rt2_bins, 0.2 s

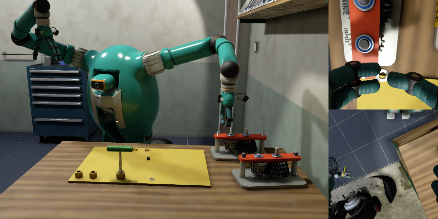R 314 -198 402, 0 0 -100, 0 100 0, 126, tips 0 -75 146, 12 74 147, -12 74 147. L 180 653 144, 0 1 -100, 91 42 1, 7, tips 0 13 129, 12 -11 131, -12 -11 131. Base. Camera 1348 933 507, -87 -42 -24, -44 90 1

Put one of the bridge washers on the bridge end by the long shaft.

0 128 128 128 128 128 128 0 128 128 128 128 128 128 128 128 128 105 158 134 128 128 128 255 128 128 128 128 128 128 128 128 128 128 128 128
